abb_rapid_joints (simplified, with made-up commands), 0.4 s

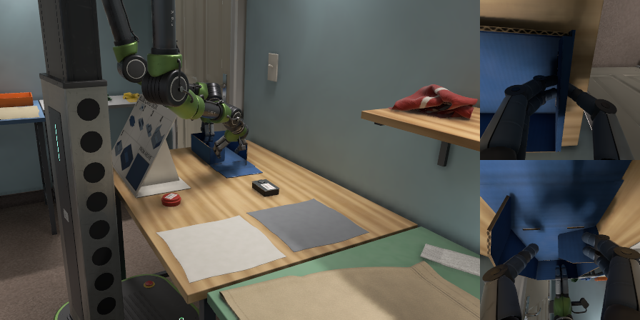R joints -19 -8 82 13 -23 -149, 455 -5 54, 8 57 -82, -99 14 0, 68, tips 0 -43 145, 12 41 146, -12 43 146. L joints -11 7 70 -44 -78 -83, 504 222 42, 1 5 -100, 26 97 5, 4, tips 0 11 143, 12 -10 144, -12 -9 144. Torso joints 782. Base. Camera -481 -1243 537, 60 74 -32, 78 -62 3
T_ROB_R: MoveAbsJ [-19.3,-8.3,82.3,13.1,-23.4,-148.9], v10, fine, tool0;
T_ROB_R: g_MoveTo 67.7;
T_ROB_R: Set_thumb [0.0,-42.5,145.5];
T_ROB_R: Set_index [11.5,41.4,146.5];
T_ROB_R: Set_middle [-11.5,43.2,146.3];
T_ROB_L: MoveAbsJ [-11.1,7.2,69.6,-44.2,-77.8,-83.5], v10, fine, tool0;
T_ROB_L: g_MoveTo 3.7;
T_ROB_L: Set_thumb [0.0,11.3,143.4];
T_ROB_L: Set_index [11.5,-9.9,144.4];
T_ROB_L: Set_middle [-11.5,-9.0,144.4];
Set_torso [782.2];
Set_base [0.0,0.0,0.0];

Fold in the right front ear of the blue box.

T_ROB_R: MoveAbsJ [-18.9,-8.8,83.2,13.4,-23.9,-149.2], v10, fine, tool0;
T_ROB_R: g_MoveTo 71.6;
T_ROB_R: Set_thumb [0.0,-45.5,145.4];
T_ROB_R: Set_index [11.5,44.4,146.4];
T_ROB_R: Set_middle [-11.5,44.2,147.5];
T_ROB_L: MoveAbsJ [-11.2,7.2,69.4,-44.3,-77.8,-83.3], v10, fine, tool0;
T_ROB_L: g_MoveTo 0.5;
T_ROB_L: Set_thumb [0.0,-8.5,132.4];
T_ROB_L: Set_index [11.5,2.2,139.2];
T_ROB_L: Set_middle [-11.5,1.5,140.2];
Set_base [0.0,0.1,0.0];
